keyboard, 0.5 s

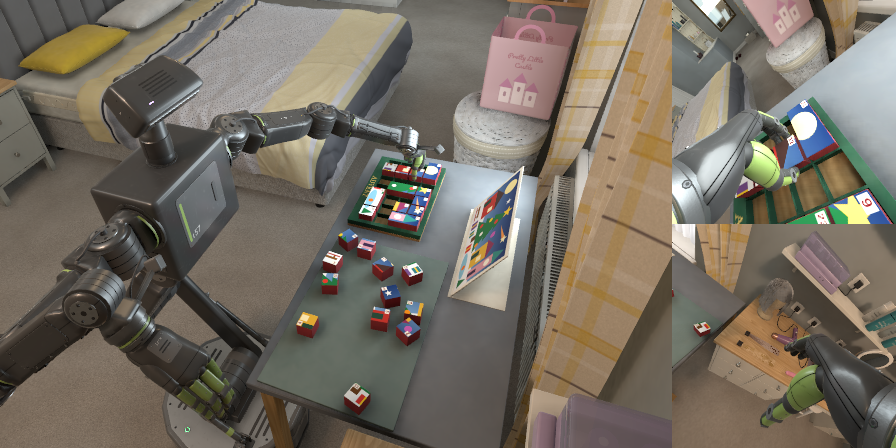R -253 732 417, 0 100 -1, 93 0 -36, 96, tips 15 -12 123, 21 106 124, 4 106 125, -13 107 122, -28 104 102. L 244 1094 1441, 1 100 0, -36 0 -93, 41, tips 15 -17 124, 24 -72 126, 6 -73 125, -10 -43 56, -22 -42 51. Base. Camera 1909, -3 68 73, 100 4 0

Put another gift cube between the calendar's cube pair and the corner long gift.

L> f2 s1 z9 thumb -1 20 3 index 1 -14 2 middle 1 -12 2
